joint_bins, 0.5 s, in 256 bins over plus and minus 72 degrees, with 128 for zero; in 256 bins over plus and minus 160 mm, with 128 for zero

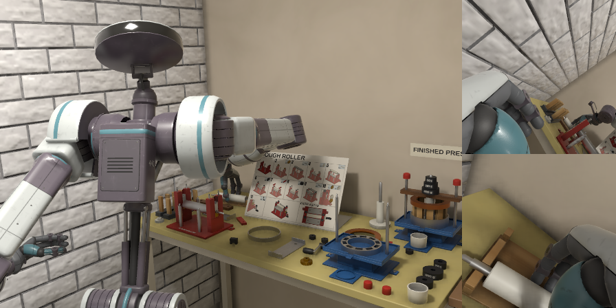R joints 101 26 -105 82 46 -68 93, 856 -84 37, 1 0 -100, 93 -36 1, 46, tips 21 25 153, 34 92 154, 9 92 154. L joints -47 1 44 122 140 -65 -24, 135 369 82, 46 -89 -4, -89 -46 -3, 60, tips 21 -18 153, 30 -98 155, 6 -98 155. Torso joints 515. Base. Camera -1166 -510 675, 96 20 -20, 19 -98 -5

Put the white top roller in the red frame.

128 128 128 128 128 128 128 73 128 135 128 128 124 128 128 126 128 128 128 128 128 128 128 128 128 128 128 128 128 128 128 128 128 128 128 128 128 128
